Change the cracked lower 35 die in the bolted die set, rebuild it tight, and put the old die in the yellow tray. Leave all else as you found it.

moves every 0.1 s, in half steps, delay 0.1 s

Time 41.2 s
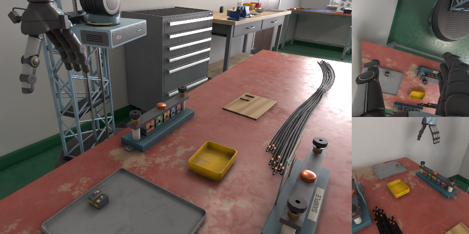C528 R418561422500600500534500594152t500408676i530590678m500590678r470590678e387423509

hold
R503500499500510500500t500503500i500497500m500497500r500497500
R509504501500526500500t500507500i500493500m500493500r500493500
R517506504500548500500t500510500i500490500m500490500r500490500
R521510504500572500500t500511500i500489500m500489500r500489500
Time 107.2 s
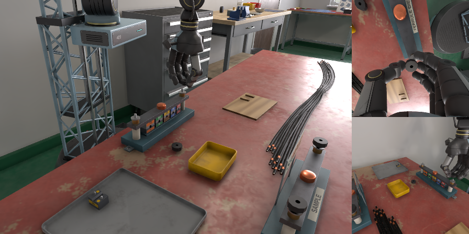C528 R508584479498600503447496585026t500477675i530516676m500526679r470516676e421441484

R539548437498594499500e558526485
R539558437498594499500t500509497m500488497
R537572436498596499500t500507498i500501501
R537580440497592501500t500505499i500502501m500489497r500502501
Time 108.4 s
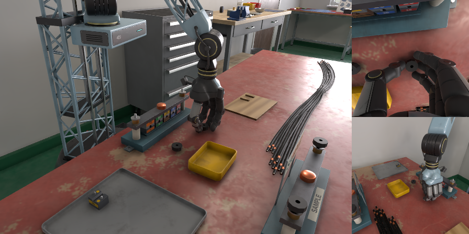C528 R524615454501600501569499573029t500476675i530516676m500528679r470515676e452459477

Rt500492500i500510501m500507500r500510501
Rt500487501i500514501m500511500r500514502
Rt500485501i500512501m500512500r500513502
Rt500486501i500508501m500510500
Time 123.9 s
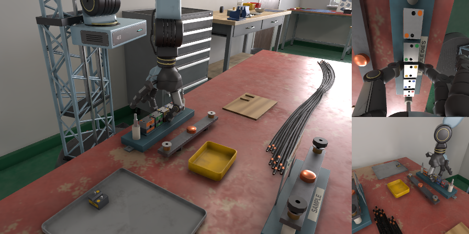C528 R489608458496600502418495557026t500474675i530614665m500522677r470615665e482440516

R499430497500498500500t500511497i500498502m500486495r500498501
R492408487500494500500t500511496i500497502m500484494r500497502
R480396472500488500500t500512496i500496502m500482493r500496503
R465404451500480500500t500513496i500496502m500481493r500496503
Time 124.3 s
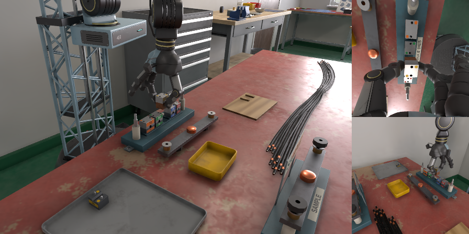C528 R488591457496600502416496555025t500475675i530611667m500523677r470612667e478433523

R447428427502470501500i500497502m500480493r500496503
R435458410502462501500t500514495i500496503m500479492r500495503
R429484401502458501500t500515495i500496503m500478491r500495503
R429506401500458500500i500495503m500477491r500496502
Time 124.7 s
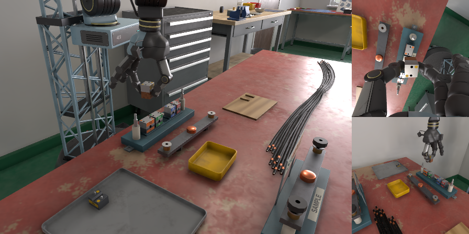C528 R476578440496600502406496533024t500475675i530607670m500522677r470607670e467427521

R429526404500458500500t500516494i500495503m500476490r500495503
R432544407500460500500t500517494i500495503m500475489r500494503e462542413
R436560415498464499500i500495503m500474489r500494503e460550412
R444576425498468499500i500495502r500495503e465558415
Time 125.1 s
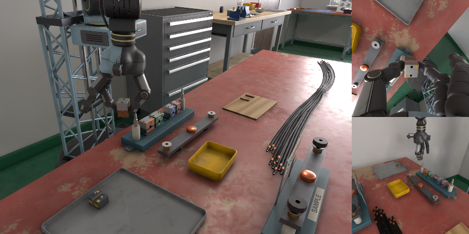C528 R461585419495600501400495502024t500475675i530602673m500522677r470601673e460435504

R454592439498472499500r500496502
R467596455498480499500i500497501r500496502
R481590474498490499500i500497501
R493572488497496501500t500508497i500499500m500487495r500499500
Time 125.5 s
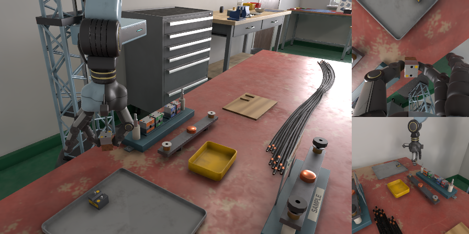C528 R452605406496600501402496483024t500475675i530597675m500522677r470596676e454449485

R501548498t500499500i500501500m500499500r500502499
R502526501m500501500
R502510501498500499500
Rt500500499m500501500
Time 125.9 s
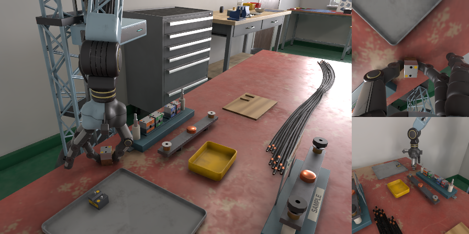C528 R451615405495600500402495482027t500473676i530598675m500524678r470597675e454457480

Rt500499500m500501500
Rt500495500i500501499m500505500r500502499
Rt500492500i500514492m500508500r500514492
Ri500517490r500519489
Rt500494500i500519488m500504500r500519488
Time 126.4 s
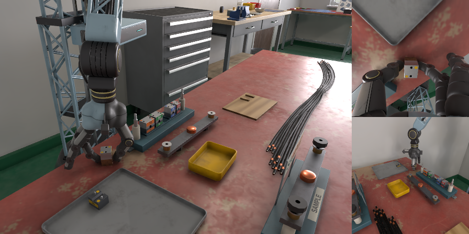C528 R451615405496600499402496482035t500470675i530600674m500528678r470601674e454457479

Rt500496500i500515489r500514489
R500502500t500497501i500510492r500509493
Ri500507494r500506495
Rr500504497
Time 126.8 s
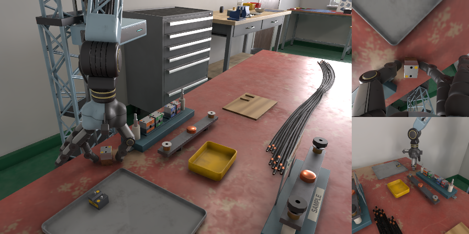C528 R451615405496600499402496482044t500465675i530621660m500532678r470621660e454457479

hold
hold
R499492502
R499482502t500500501m500499501
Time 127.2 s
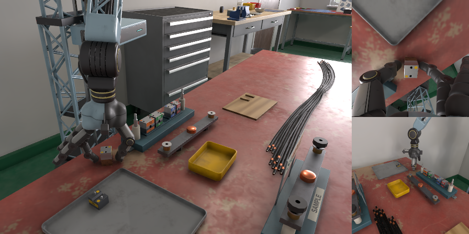C528 R451615405496600499402496482044t500465676i530624657m500532678r470624658e454457479

R499476502t500505500m500496500
R498478499t500509500m500492500
R498486499t500506500m500495500
Rt500506500m500495500
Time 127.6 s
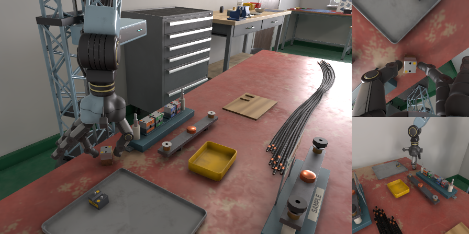C528 R451610405496600499402496482035t500469676i530624657m500528678r470624658e454454481

R502500501t500502500m500499500
Rt500508498i500497502m500489497r500499501
Rt500516494i500493506m500477491r500496504
Rt500522492i500493506m500469487r500492507
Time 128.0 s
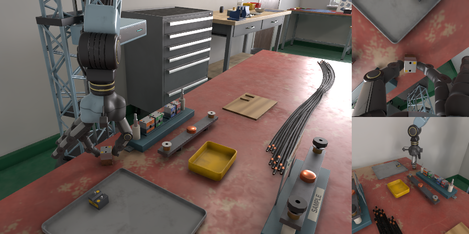C528 R451610405496600499402496482026t500473676i530623659m500523677r470624658e454454482

R500498500t500515495i500492506m500479492r500491507
R500488500i500492506m500480493r500492506
R499476497t500513496i500492506m500481494r500492506
R498468484500490500500i500492505m500482493r500492505
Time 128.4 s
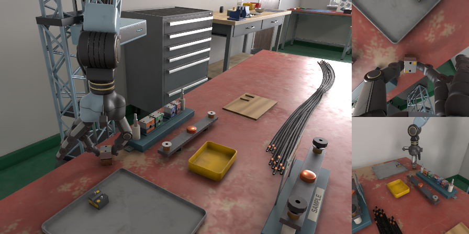C528 R451609405496600499402496482024t500475675i530613666m500522677r470614666e454453482

R499466466500478500500t500512496i500492505m500482493r500492505
R497472438500462500500t500511497i500492505m500483494r500495503
R497480417500450500500t500510497i500492505m500485495r500494503
R495490401500440500500t500509497i500493504r500494503
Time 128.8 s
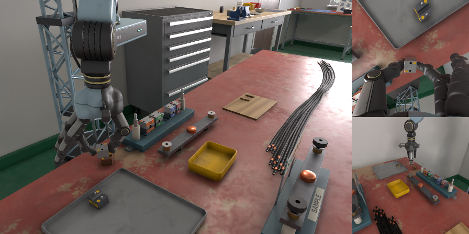C528 R451602395496600498408495461025t500475676i530604672m500522677r470606671e450453481

R496494397500438500500i500496502m500486495
R495496409500444500500t500509497i500498501m500487495r500495503e454552453
R496500426500454500500i500498501m500487496r500495502e460546462
R497500450498470499500m500488496e476534475
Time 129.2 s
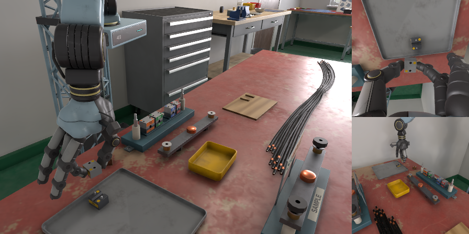C528 R450601375496600498433496426025t500474676i530599675m500522677r470599675e442464471

R500500471498482499500t500508498e488520485
R499498487498492499500r500498501
R501498496498498499500
Ri500499500
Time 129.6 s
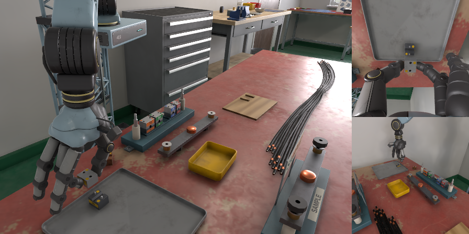C528 R450601369497600497443496418025t500474676i530598676m500523678r470595676e438469467

Rt500508497m500489496
Rt500507498i500499500
Ri500498501m500490497
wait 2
R506502494i500499500
R515508491498500499500
